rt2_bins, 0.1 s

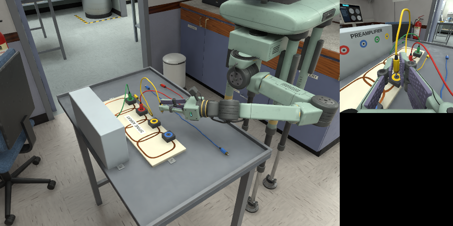R 652 -57 960, 43 -88 -17, -90 -44 0, 12. Base. Camera 1191 581 1531, -54 -61 -59, -74 67 -2

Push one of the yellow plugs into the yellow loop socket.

0 129 122 124 122 124 141 255 128 128 128
